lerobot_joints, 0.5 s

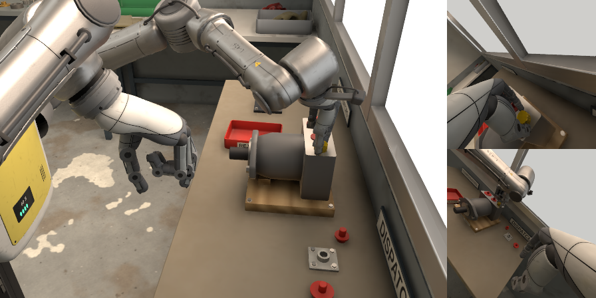R joints 104 84 -56 125 -83 90 -118, 435 -202 262, 0 0 -100, 100 9 0, 27, tips 14 21 134, 17 81 135, 7 47 80, -11 43 72. L joints 112 28 -95 74 88 -100 124, 743 48 162, 0 -1 -100, -49 -87 1, 16, tips 15 -28 134, 17 -74 135, 7 -46 80, -11 -43 71. Torso joints 569. Base. Camera 506 -654 595, 3 85 -53, 100 -4 -1
{"right_j1.pos": 103.6, "right_j2.pos": 84.1, "right_j3.pos": -56.0, "right_j4.pos": 124.6, "right_j5.pos": -82.7, "right_j6.pos": 90.3, "right_j7.pos": -117.7, "right_grip.pos": 26, "right_thumb_x.pos": 13.7, "right_thumb_y.pos": 21.0, "right_thumb_z.pos": 134.4, "right_index_x.pos": 16.5, "right_index_y.pos": 80.8, "right_index_z.pos": 135.3, "right_middle_x.pos": 6.8, "right_middle_y.pos": 47.1, "right_middle_z.pos": 80.3, "right_ring_x.pos": -11.0, "right_ring_y.pos": 43.5, "right_ring_z.pos": 71.5, "left_j1.pos": 111.8, "left_j2.pos": 27.9, "left_j3.pos": -94.6, "left_j4.pos": 74.4, "left_j5.pos": 87.9, "left_j6.pos": -100.3, "left_j7.pos": 124.3, "left_grip.pos": 15, "left_thumb_x.pos": 14.9, "left_thumb_y.pos": -28.5, "left_thumb_z.pos": 134.1, "left_index_x.pos": 16.8, "left_index_y.pos": -74.4, "left_index_z.pos": 135.0, "left_middle_x.pos": 6.7, "left_middle_y.pos": -46.4, "left_middle_z.pos": 79.9, "left_ring_x.pos": -10.5, "left_ring_y.pos": -43.0, "left_ring_z.pos": 71.0, "t1.pos": 568.9, "forward.pos": 0.0, "left.pos": 0.0, "turn_left.pos": 0.0}

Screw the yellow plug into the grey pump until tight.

{"right_j1.pos": 103.6, "right_j2.pos": 84.1, "right_j3.pos": -55.9, "right_j4.pos": 124.7, "right_j5.pos": -82.7, "right_j6.pos": 90.2, "right_j7.pos": -117.7, "right_grip.pos": 26, "right_thumb_x.pos": 13.5, "right_thumb_y.pos": 20.9, "right_thumb_z.pos": 134.2, "right_index_x.pos": 16.5, "right_index_y.pos": 81.0, "right_index_z.pos": 135.4, "right_middle_x.pos": 6.8, "right_middle_y.pos": 46.7, "right_middle_z.pos": 80.2, "right_ring_x.pos": -11.0, "right_ring_y.pos": 43.5, "right_ring_z.pos": 71.8, "left_j1.pos": 111.8, "left_j2.pos": 25.8, "left_j3.pos": -94.7, "left_j4.pos": 71.0, "left_j5.pos": 89.4, "left_j6.pos": -103.2, "left_j7.pos": 126.9, "left_grip.pos": 15, "left_thumb_x.pos": 14.8, "left_thumb_y.pos": -26.7, "left_thumb_z.pos": 134.1, "left_index_x.pos": 15.7, "left_index_y.pos": -71.6, "left_index_z.pos": 135.3, "left_middle_x.pos": 6.6, "left_middle_y.pos": -46.6, "left_middle_z.pos": 80.2, "left_ring_x.pos": -10.5, "left_ring_y.pos": -43.0, "left_ring_z.pos": 71.1, "t1.pos": 569.0, "forward.pos": 0.0, "left.pos": 0.0, "turn_left.pos": 0.0}
